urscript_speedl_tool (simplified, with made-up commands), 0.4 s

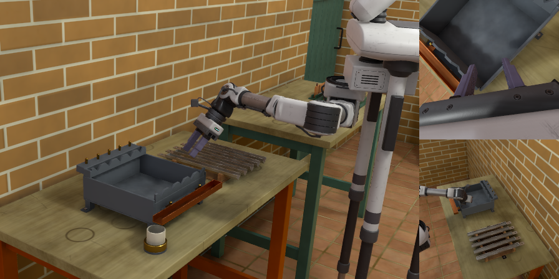R -27 615 1627, -55 80 -23, -38 0 92, 47. Base. Camera 792, 2 33 94, 100 -6 0

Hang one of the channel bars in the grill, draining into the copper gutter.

speedl(in_tool([-0.065, 0.188, 0.001, -0.42, 0.07, 0.57]), a=5)
rq_move(146)
set_base([0.000, 0.000, 0.000])
